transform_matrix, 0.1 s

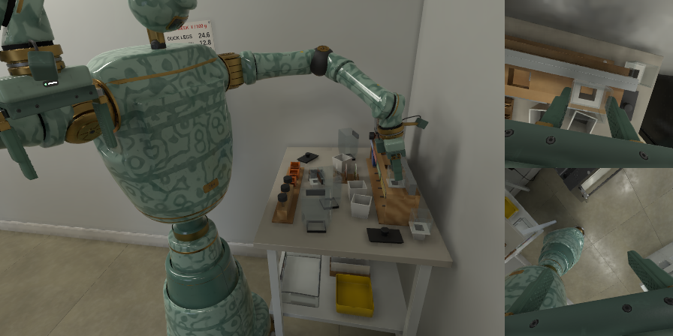R 250 -341 456, 0 0 -100, 0 -100 0, 110. L 560 378 156, 20 8 -98, 40 -92 1, 51. Base. Camera 730 -490 610, -58 68 -45, 79 61 -10
right matrix: 1.000 -0.002 -0.003 0.250 -0.002 -1.000 0.001 -0.341 -0.003 -0.001 -1.000 0.456; gripper: 0.110
left matrix: 0.896 0.396 0.198 0.560 0.388 -0.918 0.079 0.378 0.213 0.006 -0.977 0.156; gripper: 0.051
base: 0.000 0.000 0.000

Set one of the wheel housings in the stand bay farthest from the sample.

left matrix: 0.897 0.396 0.198 0.559 0.388 -0.918 0.080 0.379 0.213 0.005 -0.977 0.155; gripper: 0.070
